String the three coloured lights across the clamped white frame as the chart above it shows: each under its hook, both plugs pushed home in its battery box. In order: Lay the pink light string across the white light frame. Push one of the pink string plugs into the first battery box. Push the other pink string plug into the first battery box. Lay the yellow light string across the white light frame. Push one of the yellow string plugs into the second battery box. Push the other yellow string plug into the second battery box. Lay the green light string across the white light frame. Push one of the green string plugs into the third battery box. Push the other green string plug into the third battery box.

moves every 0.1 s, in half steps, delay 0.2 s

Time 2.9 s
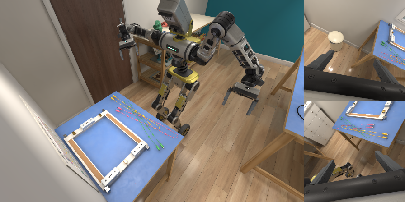C546 R453624488523567429404526493110e450608595 L601633366458566438413489547110e573549417

hold
B501500503
B504500513
B508500526
B513500538
R500500497 L503500500 B517501549
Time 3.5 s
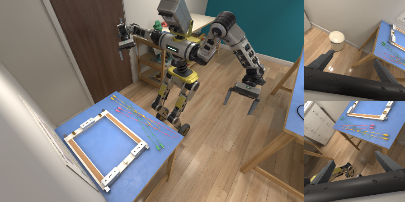C546 R453624485525567430404526491110e449608593 L604633367460566437411489545110e573549417

B520501558
B522501566
R501500498 B523502572
B524502576
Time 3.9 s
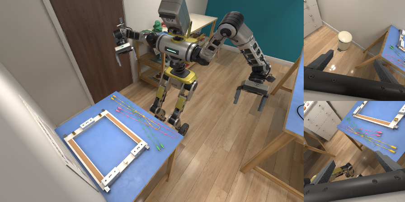C546 R453624464535567435406526476110e433608573 L621633371470566431406489531110e582549416

L503502500 B525502577
R500500500 B525502576
B524502573
L500500500 B522501567
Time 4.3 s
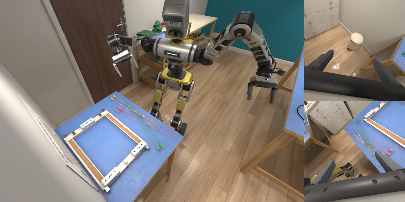C546 R459624435549567444414526456110e415608537 L644633383486566426401489508110e595549418

B520501560
L497500500 B517501551
L498500499 B513501541
R499500502 B509500529
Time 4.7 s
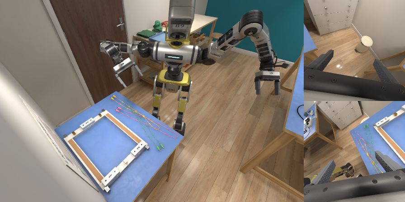C546 R470624412559567455425526440110e406608502 L660633396501566425401489489110e607549421

B505500516
R497500503 L498500499 B505500501
B514500485
B529499470
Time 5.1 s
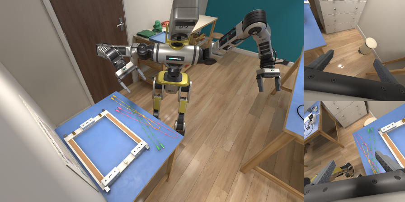C546 R475624403562567460429526434110e405608485 L666633402506566425402489482110e612549424

L497500492 B544498458
B552498451
L497500497 B552498450
R499500502 B545498456
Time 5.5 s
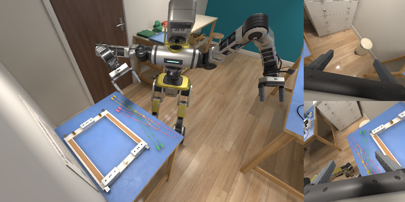C546 R464624397558567453423526442110e403608485 L654633376499566425401488491110e605549407

B533499467
B517499483
R503498503 L505500507
hold
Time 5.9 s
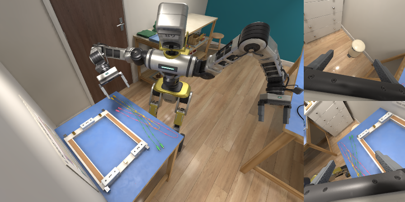C546 R450625388552567447417526451110e401607484 L636633345490567426401489503110e589549380

R502498501
L500500497
hold
hold
